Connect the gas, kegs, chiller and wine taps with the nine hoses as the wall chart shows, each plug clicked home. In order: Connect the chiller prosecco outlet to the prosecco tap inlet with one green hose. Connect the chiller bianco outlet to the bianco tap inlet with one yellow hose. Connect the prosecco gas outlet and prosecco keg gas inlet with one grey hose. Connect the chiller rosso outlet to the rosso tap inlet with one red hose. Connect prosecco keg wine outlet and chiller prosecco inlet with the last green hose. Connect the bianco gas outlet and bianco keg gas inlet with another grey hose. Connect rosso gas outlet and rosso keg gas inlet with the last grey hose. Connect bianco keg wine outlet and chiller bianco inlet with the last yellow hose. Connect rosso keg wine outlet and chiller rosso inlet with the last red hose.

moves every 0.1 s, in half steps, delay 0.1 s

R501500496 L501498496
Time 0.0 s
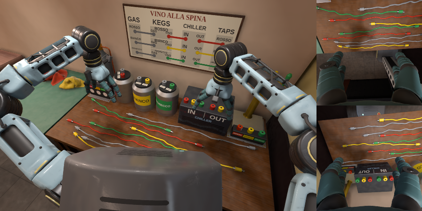C545 R553615356500600500410500543112t519434631i519566631m481566631r481434631e580573285 L444610375500600500590500457112t519566631i519434631m481434631r481566631e398574317

B503503500
B510511499
R500500500 B519522497
B528532496
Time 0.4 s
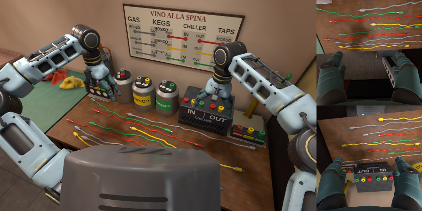C545 R552614360500600500410499543112t519434631i519566631m481566631r481434631e577574291 L443609379500600500590500457112t519566631i519434631m481434631r481566631e396574323

B535539495
B540543495
B541544494
B538542495
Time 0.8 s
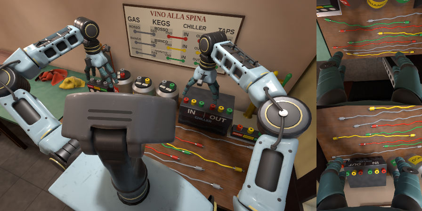C545 R543615384500600500410500544112t519434631i519566631m481566631r481434631e569574312 L435610405500600500590500456112t519566631i519434631m481434631r481566631e388574347

B533537495
B527530496
B519521497
B510510499
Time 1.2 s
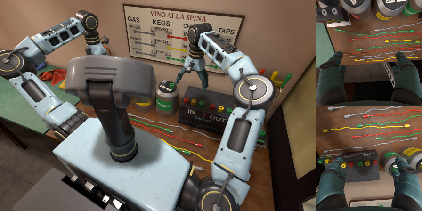C545 R538615400500600500411500545112t519434631i519566631m481566631r481434631e563573327 L430610423500600499589500455112t519566631i519434631m481434631r481566631e382574365

hold
hold
hold
hold
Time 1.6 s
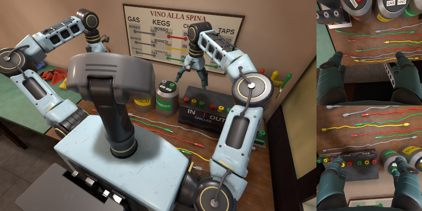C545 R539614399500600500411500546112t519434631i519566631m481566631r481434631e563573328 L430609422500600500589500454112t519566631i519434631m481434631r481566631e382574366

hold
hold
hold
hold
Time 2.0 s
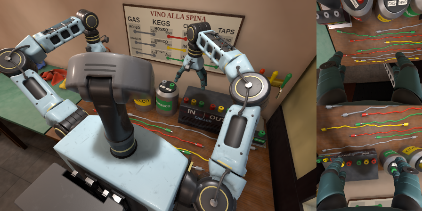C545 R538615401500600500411500545112t519434631i519566631m481566631r481434631e563573329 L430610423500600500589500455112t519566631i519434631m481434631r481566631e382574366

hold
hold
hold
R501508494498492498500t500508500i500492500m500492500r500508500 L494504501500502498500t500492500i500508500m500508500r500492500
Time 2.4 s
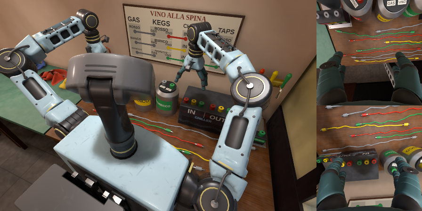C545 R538615400500600500411500546112t519434631i519566631m481566631r481434631e563573329 L430610423500600500589500454112t519566631i519434631m481434631r481566631e382574366

R504518488497482493500t500512500i500488500m500488500r500512500 L488508502501506496500t500488500i500512500m500512500r500488500
R505538481496466487500t500511500 L476516509501512490500t500488500i500512500m500512500r500488500
R504558474493448481500t500511499i500489499m500489499r500511499 L467528515502518486500t500489500i500511500m500511500r500489500
R503578468492432473500t500511500i500489500m500489500r500511500e512510500 L458544526503526482500t500489500i500511500m500511500r500489500
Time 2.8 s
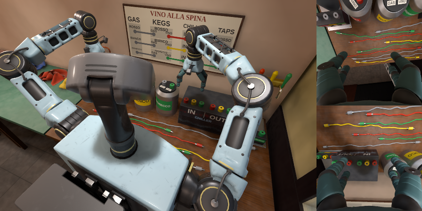C545 R539620398506600498405507530091t519447631i519554631m481554631r481446631e564574328 L427612425505600500586496449090t519553631i519446631m481446631r481554631e379579366

R499590467491420466500t500511500i500489500m500489500r500511500e510508499 L455558532503532478500t500489500i500511500m500511500r500489500
R490600468495416463500t500512500i500488500m500488500r500512500e506506501 L456572538506538475500t500489500i500511500m500511500r500489500
R482604473500414462500t500512500i500489500m500489500r500511500e503508505 L462582541510542473500t500489500i500511500m500511500r500489500
R471610480512416461500t500512500i500489500m500489500r500511500e497506506 L467594546514546474500t500489500i500511500m500511500r500489500
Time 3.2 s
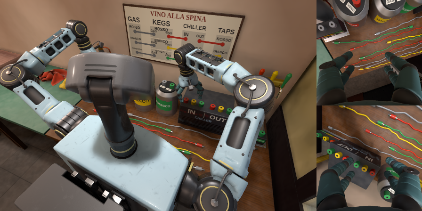C545 R538636394527596503405528483063t519461631i519541631m481541631r481459631e566576328 L419624431519598500572486433065t519539631i519458631m481458631r481542631e373594368

R460616486521418465500t500512500i500488500m500488500r500512500e493508509 L473604549516550472500t500488500i500511500m500511500r500489500
R447622492536426473500t500512500i500488500m500488500r500512500e488512514 L475618549520554473500t500488500i500512500m500512500r500488500
R436626499547438485500t500511500i500488500m500488500r500512500 L475628547522556473500t500488500i500512500m500512500r500488500
R431628504556458502500t500505500i500489500m500489500r500511500 L474634539522554475500t500494500i500512500m500512500r500488500e508592503
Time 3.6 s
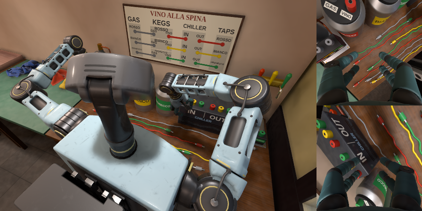C545 R531657394538586534427550453036t519476631i519528631m481528631r481472631e564577331 L415643440536593501546484413038t519525631i519471632m481471632r481529632e372613370

R430624510560480519500t500504500i500494500m500494500r500506500 L471632530521552479500t500496500i500506500m500506500r500494500e508570499
R437610513559508537500t500503499i500497499m500497499r500503499 L469618520518548486500t500498499i500503499m500503499r500497499
R447592516556530549500t500508498i500490497m500490497r500510497 L466602511517542492500t500494498i500507498m500507498r500493498
R461570519548550556500t500501500i500498500m500498500r500502500 L467580505514538500500t500499500i500502500m500502500r500498500
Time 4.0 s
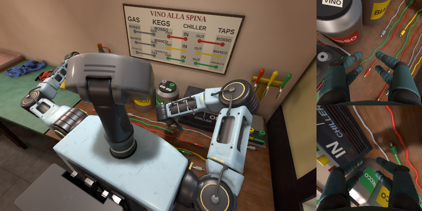C545 R520676397525575562421553469024t519481630i519521631m481521631r481479631e561588337 L410663445546589499517490402026t519520631i519478631m481478631r481522631e373624370

R471552520540564558500 L465564503511534506500i500501500m500501500r500499500
R475536517534572560500t500496501i500503501m500503501r500497501 L465550503510530512500
R480528515528576561500 L465542505510528514500
R480522509522576560500t500499500e488568512 L465538507512528516500
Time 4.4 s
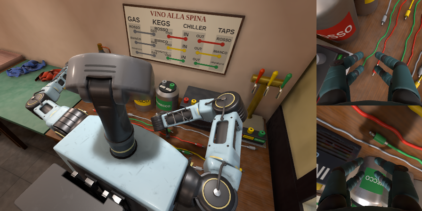C545 R515683400526570567404525512024t519480631i519520631m481520631r481480631e561603341 L404673446542591496499496400025t519520631i519480631m481480631r481520631e375627371

R483518506516578557500 L464534509512528516500
R484514502512578556500 L464532511512528518500
R486512500506580553500 L464532513510528518500
R488510498502580553500 L465530515510528518500
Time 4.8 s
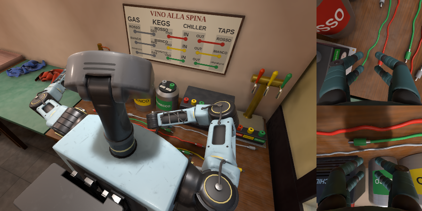C545 R512686401531575559417492555025t519479631i519520631m481520631r481480631e559613342 L397680448532595496482502402025t519520631i519479631m481479631r481520631e378628374

R490508497498582552500 L467528517512528518500
R493508495492582551500e492540499 L469526518511528520500
R497508495489582551500e494536497 L471526520509530520500
R499506496485580550500e494536497 L475524521509530522500
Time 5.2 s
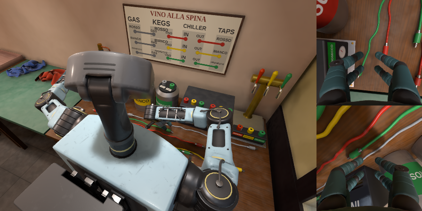C545 R510688400531586540457475587025t519479631i519520631m481520631r481480631e558621342 L392685452522598497466505406025t519520631i519479631m481479631r481520631e381630377

R501506496483580550500 L476522525509532522500
R503506494479580547500 L480518525509532522500
R505504495475578547500 L482514526507532521500
R507504495474572543500 L486512524505530519500
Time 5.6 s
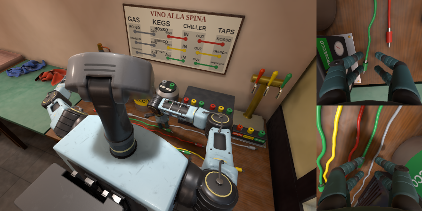C545 R510690400519597517509481598025t519479631i519520631m481520631r481480631e558627341 L387689457510600498448504414025t519520631i519479631m481479631r481520631e386632381

R507502495476562539500e503520494 L489508523506528517500
R505502495482548530500 L493506517504522515500
R503500496487532520500 L495502509503514510500
R503500496492518511500 L497500504
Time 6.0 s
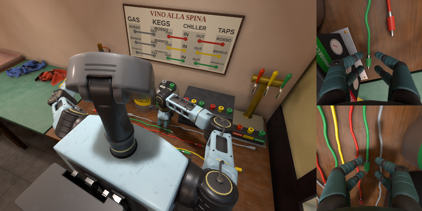C545 R510690399502600501541498591025t519479631i519520631m481520631r481480631e559630340 L386690460501600499437500422025t519520631i519479631m481480631r481520631e389632384

R500500498497508506500 L500498500502504502500
hold
hold
hold
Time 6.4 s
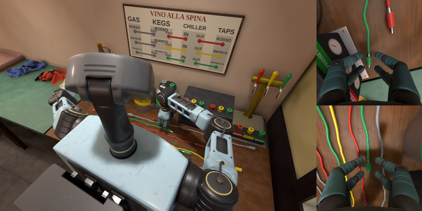C545 R510690399500600500544500590025t519479631i519520631m481520631r481480631e559630340 L385690461500600500435500424025t519520631i519479631m481481631r481520631e390632384

Lm500498500
hold
R503498496 Lm500497501
hold
R503498496 Lm500496501
R503498496
Lm500497500
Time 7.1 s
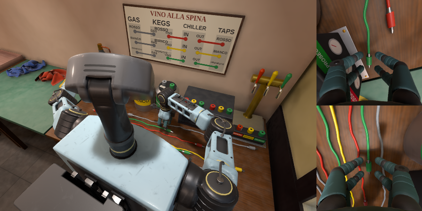C545 R510690399500600500544500590025t519479631i519520631m481520631r481480631e559630339 L385690461500600500435500424025t519520631i519479631m481480632r481520631e389632384

hold
hold
R502508500500504500500 L503508496500502500500
R504518501500506500500 L505518495498504500500
R504534501500508500500 L507534493498506500500
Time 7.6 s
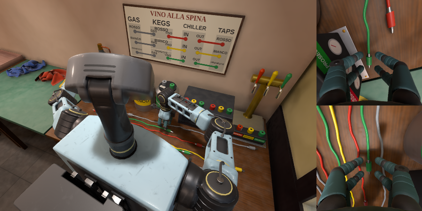C545 R511691399500600500545500589025t519479631i519520631m481520631r481480631e559631339 L385692461500600501435500424025t519520631i519479631m481479631r481520631e390632384

R504542501502510500500 L507544493498508500500
R504542501 L507544493m500497499
R502534500 L505534495m500498499
R502522498 L503520496
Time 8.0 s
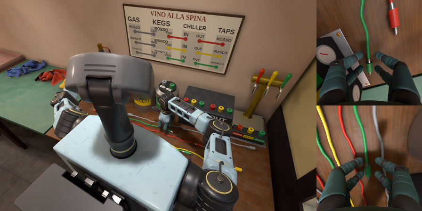C545 R511698399500600500549500587025t519479631i519520631m481520631r481480631e558634339 L386698460500600500432500427025t519520631i519479631m481479631r481520631e391635384

R500510498
R500502498500500500500
L503500496
Lm500498501
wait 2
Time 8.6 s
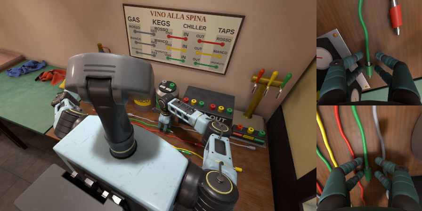C545 R511700399500600500549500587025t519479631i519520631m481520631r481480631e557634339 L386700460500600500432500427025t519520631i519479631m481478631r481520631e391635384

R502500498 L503500496
R502504498 L503504496m500499500
R502508498 L503508496m500500501
R500512498 L503510496m500501500
R500512498 L503510496
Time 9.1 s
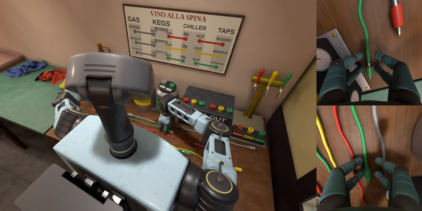C545 R511701399500600500549500587025t519479631i519520631m481520631r481479631e557635338 L386701460500600500432500427025t519521631i519479631m481479631r481520631e392635384

R500512498 L501514496
R500500498 L500500498500500500500
hold
hold
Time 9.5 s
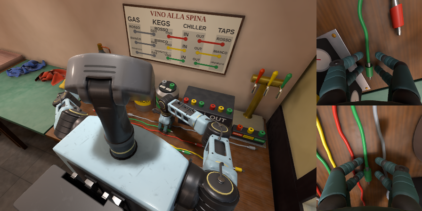C545 R511701399500600500549500587025t519480631i519521631m481521631r481480631e557635338 L386701460500600500432500427025t519520631i519479631m481479631r481520631e392635384

hold
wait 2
R499500496500496500500t500504500i500496500m500496500r500504500 L503500496498494500500t500495500i500504500m500505500r500496500
R499500496500492500500t500505499i500494498m500494498r500506498 L503500494498490502500i500510500r500490500
R499500496500492500500t500513495i500480492m500480492r500520492 Lt500495500i500507500m500505500r500493500
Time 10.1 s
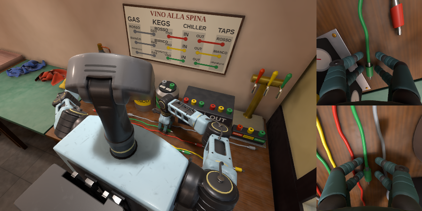C545 R511701399500600500548500588022t519481631i519519631m481519631r481481631e557635338 L386701460500600500433500426022t519519631i519481631m481481631r481519631e392635384

R501500496500494500500t500521490i500468483m500468483r500532483 L501500494t500495500m500505500
Rt500521489i500468481m500467481r500533481 L499500494500498500500t500495500i500504500m500505500r500496500
R500496498t500518491i500474484 Lm500503500r500499500
R500492498 L499496494t500491496i500514494m500515494r500485494
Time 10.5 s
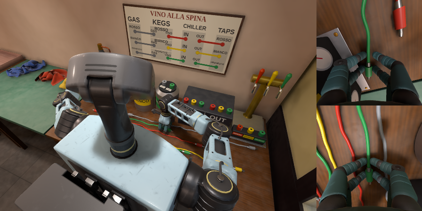C545 R511701399500600500545500589004t519489628i519509627m481513629r481487629e557635338 L387701460500600500434500425009t519513631i519487631m481483632r481514631e392635384

R500486498 L499488494t500483491i500526485m500529485r500472485
R501470496i500474484 L497470490t500483491i500527484m500530484r500470483
R501452494 L497450481t500488495i500519491m500521491r500478490
R499438492 L490436468t500487494i500522489m500524489r500476488
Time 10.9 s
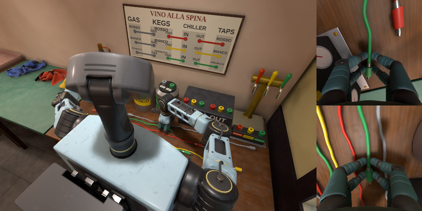C545 R511698399500600500545500589004t519489628i519509627m481513629r481487629e558634338 L386698460500600499435499424004t519510630i519490630m481486631r481512631e389634383

R497436490 L486434458m500524488r500475487
R497454492 L489452464
R499474496 L493472477i500521489m500524489r500476488
hold
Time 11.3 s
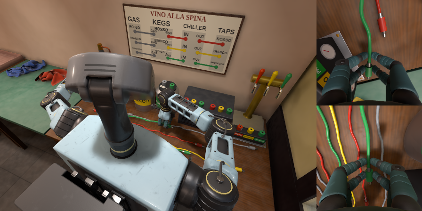C545 R510689398500600500545500589004t519489628i519509627m481513629r481487629e560631339 L384689454499600500435499424004t519510630i519491630m481485631r481512631e382630377

R502498498 L501496496m500523489
hold
hold
Lr500477488
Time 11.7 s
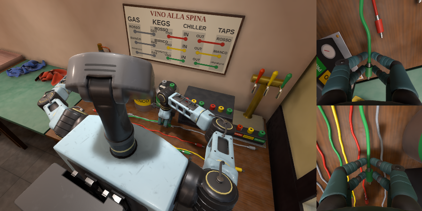C545 R511688398500600500545500589004t519489628i519509627m481513629r481487629e560631339 L384688454500600499435499424004t519510630i519491630m481485631r481512631e382630377

hold
L501496492i500520489
hold
R501498496
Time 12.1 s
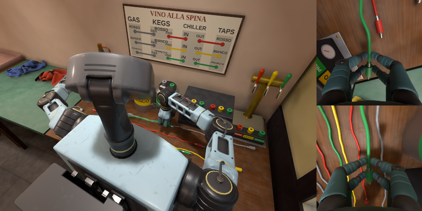C545 R511688398500600500545500589004t519489628i519509627m481513629r481487629e560631339 L384688454500600499435499424004t519510630i519490630m481485631r481512631e381630377

hold
hold
hold
R503494496501500506500 L507484495501496494500t500485492i500524486m500527486r500473485
R505488493502502512500 L515468494500494486500t500479488i500532479m500535479r500465478
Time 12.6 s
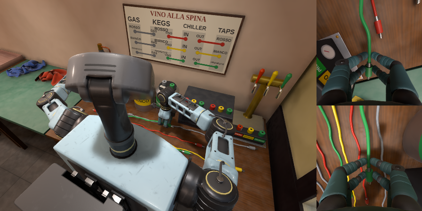C545 R511688398499600500545500589004t519489628i519509627m481513629r481487629e560631339 L384688454500600499435500424004t519510630i519491630m481486631r481512631e381630377

R512480490503502523500 L527438494502488472500t500478487i500533477m500536477r500464476
R518470486505502533500 L542412492504484460500
R523462483506502543500e567512455 L554384490504478446500
R527454482509504552500 L564364489503474438500
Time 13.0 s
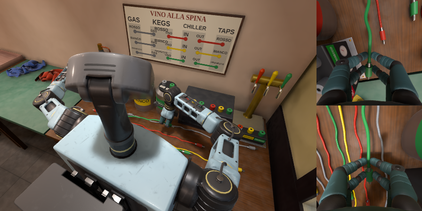C545 R512684396483598503546506589004t519489628i519509627m481513629r481487629e569632334 L391675453520598502443513419003t519510630i519491630m481486631r481512631e378626375

R527452480508504556500 L568354488504472432500
R529450480508504558500 L573350486504470430500
R529452480508504558500 L575352485505470428500
R531454480510506556500 L579356483502470430500
